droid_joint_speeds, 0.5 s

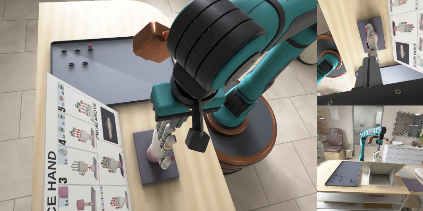R joints -24 1 78 0 102 116, 596 236 300, 0 0 -100, 100 -3 0, 1. Camera 723 382 692, -23 -42 -88, -96 26 12

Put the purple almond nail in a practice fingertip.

[0.00, 0.00, 0.00, 0.00, 0.00, 0.00, 0.83]
